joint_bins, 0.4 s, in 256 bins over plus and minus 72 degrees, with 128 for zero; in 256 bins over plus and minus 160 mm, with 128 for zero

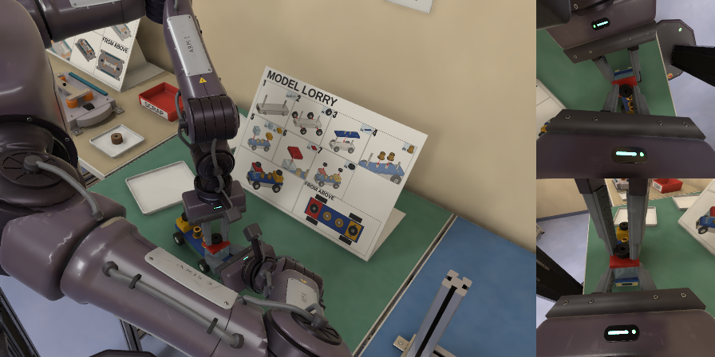R joints 68 52 -116 100 -16 35 35, 350 -46 51, -22 87 -45, 97 24 0, 39. L joints 95 4 -112 105 -67 -1 94, 347 -34 95, 0 0 -100, -99 11 0, 23. Torso joints 829. Base. Camera 125 -615 807, 37 65 -67, 88 -47 4

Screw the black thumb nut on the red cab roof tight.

128 128 128 128 128 128 128 69 141 123 116 130 143 137 42 36 128 128 128 128
